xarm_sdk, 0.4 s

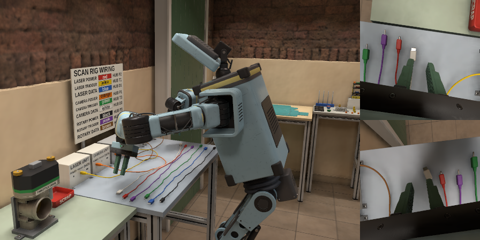R 450 -333 906, 5 -42 -91, -99 -13 0, 26. L 440 347 907, 4 42 -91, 99 -10 0, 26. Base. Camera -290 1531 1454, 35 -91 -23, -93 -36 1
right.set_servo_cartesian([450.4, -332.9, 905.7, 179.9, -25.0, -82.6])
right.set_gripper_position(199)
left.set_servo_cartesian([440.3, 347.0, 906.7, -179.9, -25.1, 84.0])
left.set_gripper_position(199)
base.move(0.0, 0.0, 0.0)

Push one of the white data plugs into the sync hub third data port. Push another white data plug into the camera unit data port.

right.set_servo_cartesian([438.2, -358.9, 894.1, 179.5, -25.1, -88.8])
left.set_servo_cartesian([427.8, 354.8, 894.7, -180.1, -25.2, 90.8])
